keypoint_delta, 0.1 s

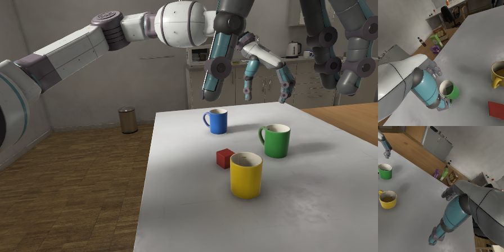R 92 43 242, 0 100 0, 100 0 9, 119, tips 21 -14 152, 30 130 154, 6 130 155. L 232 167 685, 0 100 0, -89 0 45, 82, tips 21 -6 154, 30 -109 155, 5 -108 155. Camera 373, -2 35 94, 100 7 0

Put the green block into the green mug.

R500500501500500499500500499t500500500 L457472509491499503506501495t500504500i500495500m500495500
